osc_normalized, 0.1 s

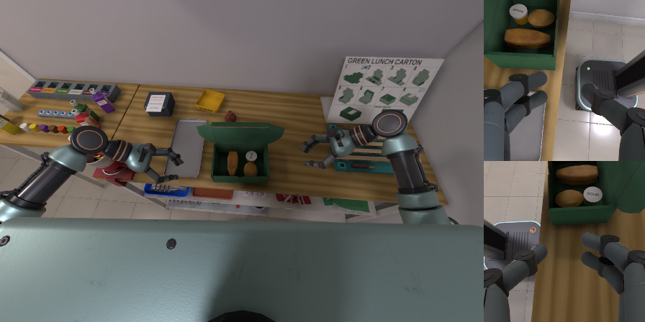R 411 -228 190, 0 67 -75, 100 0 0, 36, tips 0 -27 146, 12 26 146, -12 26 146. L 351 231 189, 0 -67 -75, -100 0 0, 36, tips 0 27 145, 12 -26 146, -12 -26 146. Base. Head 1 63. Camera 115 1 724, 45 1 -89, 2 -100 0

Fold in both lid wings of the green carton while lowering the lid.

[0.131, 0.021, 0.021, 0.000, -0.005, 0.006, 0.44, 0.000, 0.000, 0.000, 0.000, 0.000, 0.000, 0.000, 0.000, 0.000, 0.134, 0.030, 0.025, 0.001, -0.006, -0.011, 0.43, 0.000, 0.000, 0.000, 0.000, 0.000, 0.000, 0.000, 0.000, 0.000, 0.000, 0.000, 0.000, 0.000, 0.000]
